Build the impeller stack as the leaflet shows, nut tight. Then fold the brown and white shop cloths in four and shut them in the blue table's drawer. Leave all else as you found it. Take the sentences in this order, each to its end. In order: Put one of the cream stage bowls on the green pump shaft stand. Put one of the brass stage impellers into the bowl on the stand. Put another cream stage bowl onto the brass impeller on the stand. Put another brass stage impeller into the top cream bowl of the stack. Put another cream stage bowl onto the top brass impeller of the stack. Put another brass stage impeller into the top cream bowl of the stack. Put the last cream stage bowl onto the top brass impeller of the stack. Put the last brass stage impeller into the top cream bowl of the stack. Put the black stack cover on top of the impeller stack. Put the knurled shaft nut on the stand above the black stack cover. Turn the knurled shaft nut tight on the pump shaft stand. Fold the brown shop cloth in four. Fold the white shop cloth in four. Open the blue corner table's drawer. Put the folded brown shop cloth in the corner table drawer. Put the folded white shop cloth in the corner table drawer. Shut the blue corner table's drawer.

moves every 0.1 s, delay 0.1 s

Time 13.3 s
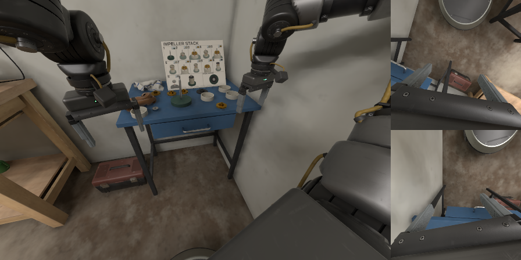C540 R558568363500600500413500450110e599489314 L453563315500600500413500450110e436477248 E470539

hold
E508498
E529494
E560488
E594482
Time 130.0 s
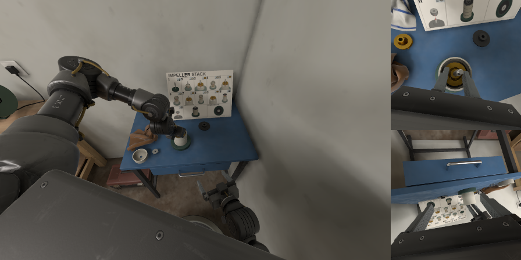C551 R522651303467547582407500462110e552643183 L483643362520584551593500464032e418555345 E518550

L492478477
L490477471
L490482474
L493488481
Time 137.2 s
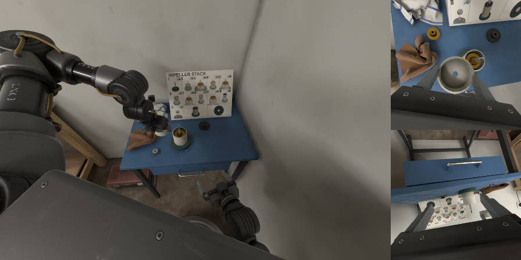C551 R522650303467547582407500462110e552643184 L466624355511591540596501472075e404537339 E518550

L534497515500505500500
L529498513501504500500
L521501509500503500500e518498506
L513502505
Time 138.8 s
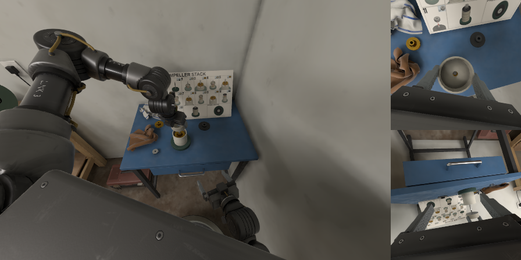C551 R522651303467547582407500462110e552643184 L484627362515591539594500465075e419539344 E518550

L500506500
L500506500
L500506500
L500506500
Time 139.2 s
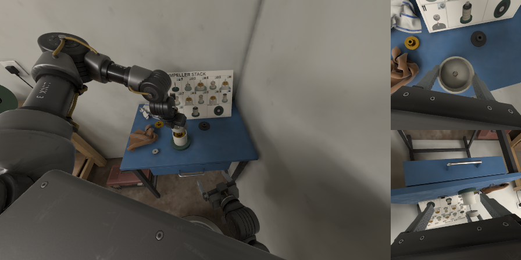C551 R522651303467547582407500462110e552643184 L484629362515591539594500465075e419541345 E518550

L500506500
L500506500
L500505500
L500505500
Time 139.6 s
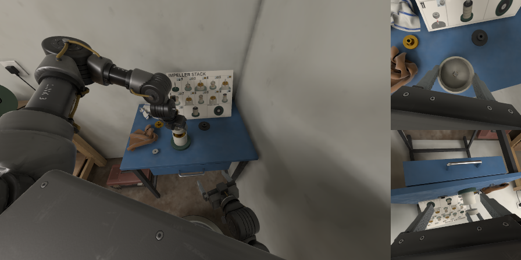C551 R522651303467547582407500462110e552643184 L484632362515591539594500465075e419543345 E518550

L500506500
L500506499
L500506499
L500506500
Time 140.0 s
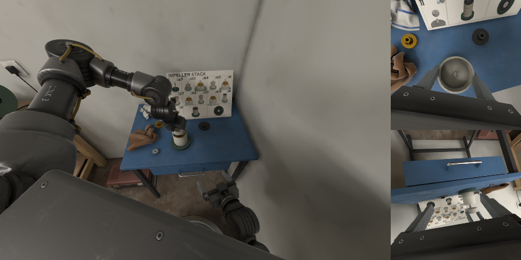C551 R522651303467547582407500462110e552643184 L484634362515591539594500465075e419544345 E518550

L500506500
L500505500
L500506499
L500506499
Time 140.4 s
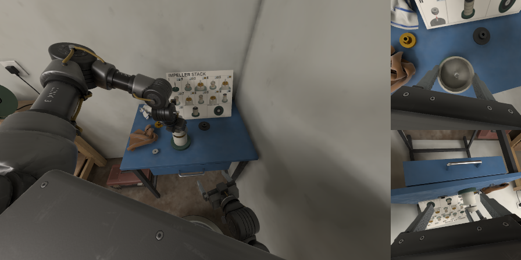C551 R522651303467547582407500462110e552643184 L484637362515591539594500465075e419546345 E518550

L500506500
L500506500
L500506500
L500505500
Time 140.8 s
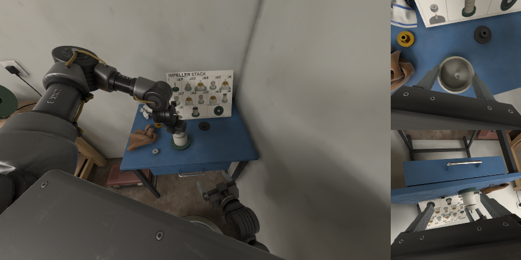C551 R522651303467547582407500462110e552643184 L484639362515591539594500465075e420548346 E518550

L500506500
L500505500
L500504499
L500500500
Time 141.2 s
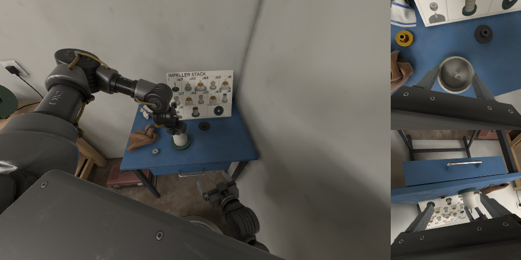C551 R522651303467547582407500462110e552643184 L484641362515591539594500465075e420550346 E518550

hold
L500500500
hold
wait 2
L500500500500500500519
